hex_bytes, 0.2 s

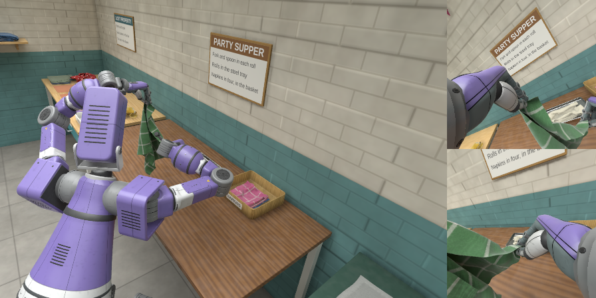R -218 681 1266, -41 66 63, 77 -12 62, 0, tips 14 41 125, 22 51 126, 4 48 125, -13 47 121. L -336 442 1294, 33 87 36, -59 49 -64, 0, tips 14 -38 124, 22 -48 125, 3 -48 126, -12 -47 121. Base. Camera 937, 3 46 89, 100 -7 0

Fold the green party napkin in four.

8508DC757881740731FFF80080080080080080080080080080080080079A7FC81B7ED7D47A7FFF800800800800800800800800800800800800800800800
